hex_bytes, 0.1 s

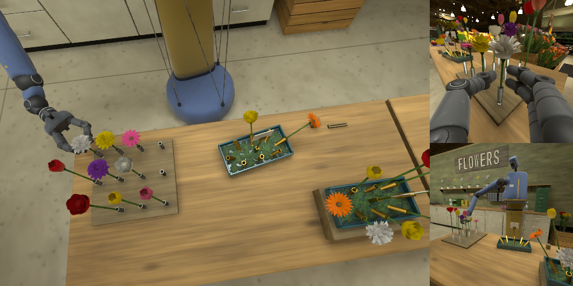R -498 808 299, 80 6 -60, -60 0 -80, 17, tips 0 -21 177, 15 19 178, -15 19 178. Base. Camera 1711, -1 94 35, 100 1 0

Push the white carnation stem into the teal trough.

8007FE84A800800800E23800800800800800800800800800800800800
